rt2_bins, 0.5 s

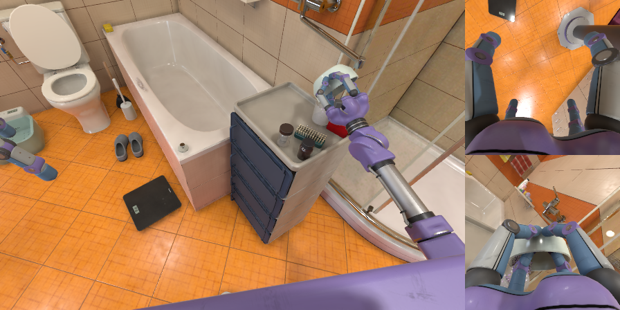R 717 -445 1095, 96 11 26, 10 -99 7, 8, tips 0 -15 174, 12 -1 173, -2 12 173, -11 0 172. L 329 363 1238, 0 0 -100, 0 -100 0, 195, tips 0 110 179, 110 0 179, 0 -110 179, -110 0 179. Camera 95 -11 1523, 62 -9 -78, -14 -99 0

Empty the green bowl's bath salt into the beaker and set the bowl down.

0 127 127 128 129 126 128 255 128 128 128 128 128 128 128 128 128 128 128 128 128 128 128 128 128 128 0 128 128 128 128 128 128 128 128 128 128 128 128
